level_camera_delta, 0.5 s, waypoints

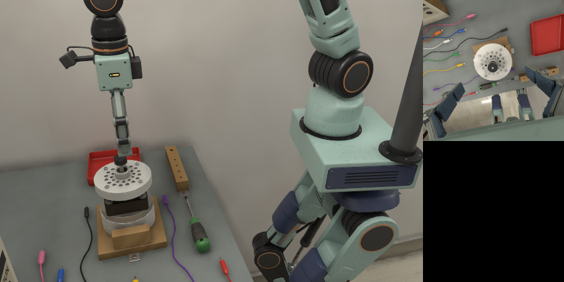R -184 392 684, 0 100 -1, -26 1 97, 138. Base. Camera 642, 0 51 86, 100 0 0

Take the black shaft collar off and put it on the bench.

R487533499500499500460 B499500500
